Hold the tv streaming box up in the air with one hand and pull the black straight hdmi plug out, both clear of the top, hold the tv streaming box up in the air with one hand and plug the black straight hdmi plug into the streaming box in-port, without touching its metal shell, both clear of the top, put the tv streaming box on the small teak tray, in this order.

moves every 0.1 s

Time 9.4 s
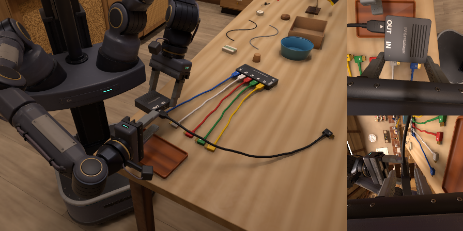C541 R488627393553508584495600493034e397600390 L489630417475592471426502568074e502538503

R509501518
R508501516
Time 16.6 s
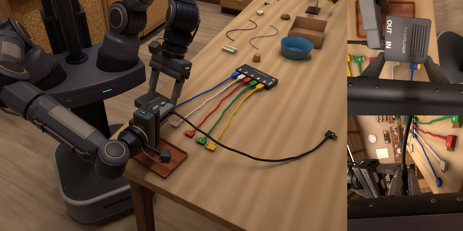C541 R496628405553508584495600493010e400597392 L489630417475592471426501567074e502538503

R496500506500497500500 L505497497498498499500
R497500504499499500500 L502498499499499499500
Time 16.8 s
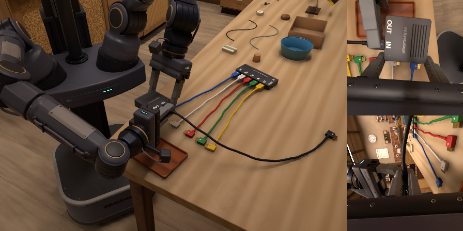C541 R496628405553508584496600493010e400597392 L489630417474592471426501568074e503538503

R499500502 L500499500
R500499500500500500500 L498499502500500499500
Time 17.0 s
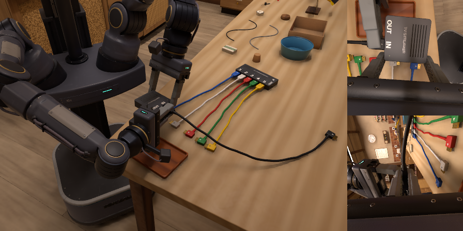C541 R496628405553509584496600493010e400597392 L489630417475592470426502567074e502538503

R500499500 L499499501500500500500
R499499500
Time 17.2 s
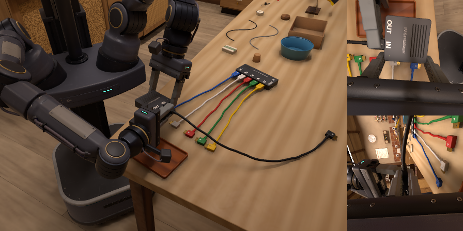C541 R497628405553508584495600493010e400597392 L490630417475592470426502567074e502538503

L499499500
R498499501
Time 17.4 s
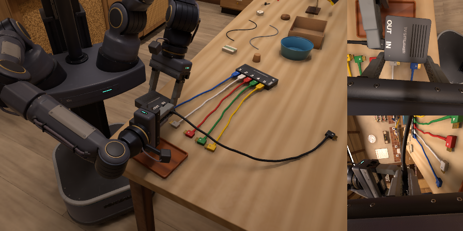C541 R497628405553508584495600493010e400597392 L490630417475592471426502567074e502538503

hold
hold
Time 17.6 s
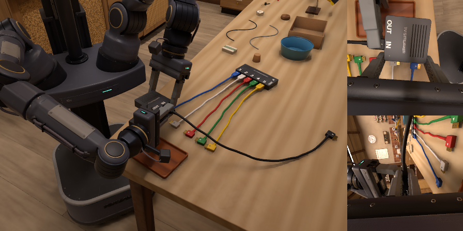C541 R496628405554508584495600493010e400597392 L489630417475592471426501568074e502538503

R499499501
R499499501500499500514
hold
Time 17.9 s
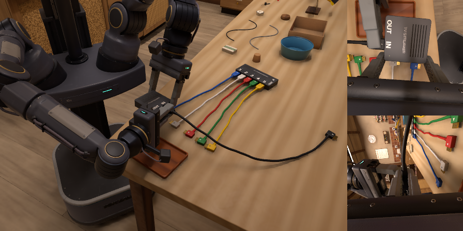C541 R496628405553508584495600493010e400597392 L489630417475592471426501568074e502538503

hold
hold
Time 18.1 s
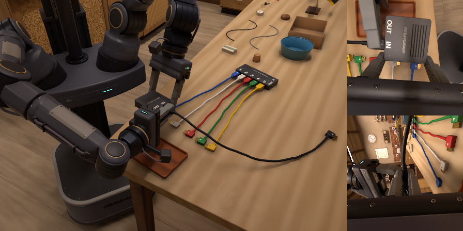C541 R497628405553508584495600493010e400597392 L490630417475592471426501567074e502538503

hold
hold
